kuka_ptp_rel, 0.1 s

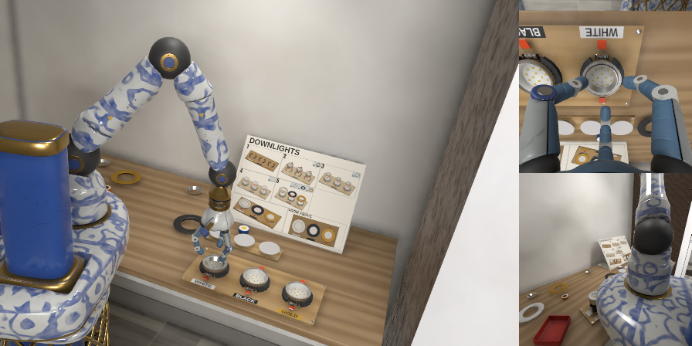R joints 76 33 -4 126 6 21 -129, 124 -361 68, 0 0 -100, 72 69 0, 58, tips 0 -37 147, 32 19 146, -32 18 147. Torso joints 591. Base. Camera -986 -443 899, 89 -1 -45, 5 -99 13

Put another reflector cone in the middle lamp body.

PTP_REL {A1 -2.91, A2 -1.90, A3 -0.54, A4 1.71, A5 0.14, A6 0.25, A7 2.23}
GRIP(58.1)
